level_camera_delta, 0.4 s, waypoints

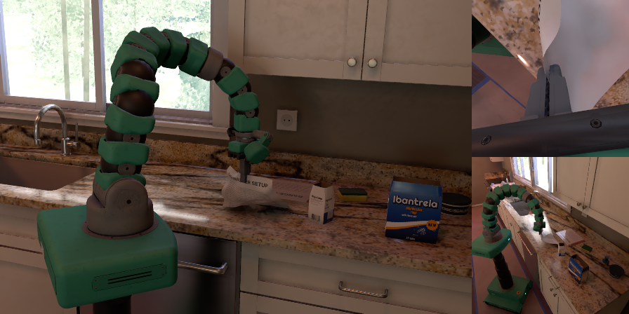R 40 472 1529, 0 100 0, 69 0 72, 2. Camera 619, 1 26 97, 100 -3 0

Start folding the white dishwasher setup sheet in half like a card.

R445504509501555500498
